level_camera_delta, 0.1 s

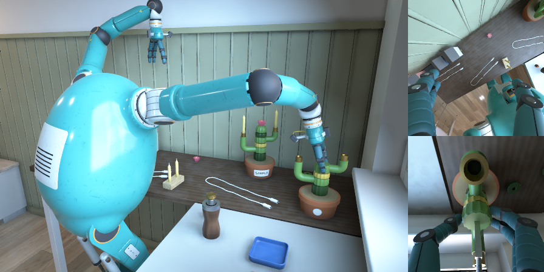R 409 402 931, 28 95 -10, 34 0 94, 44, tips 0 -30 145, 12 31 146, -12 31 146. L -221 63 1421, 0 100 0, 53 0 -85, 126, tips 0 75 145, 12 -74 147, -12 -74 147. Base. Camera 1319, 0 30 95, 100 1 0

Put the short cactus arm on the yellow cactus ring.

R499499499500500500501t500498500i500502500m500502500 L500500500
